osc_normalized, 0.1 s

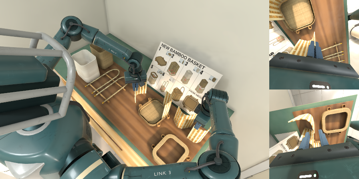R 537 -308 195, -1 1 -100, -100 -8 1, 31. L 484 63 178, 0 1 -100, -80 60 0, 3. Base. Camera 73 -358 901, 43 45 -78, 72 -70 0

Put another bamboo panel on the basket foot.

[0.000, 0.000, 0.000, 0.000, 0.000, 0.000, 0.44, -0.070, -0.122, 0.005, -0.001, 0.001, 0.209, 0.99, 0.000, 0.000, 0.000]
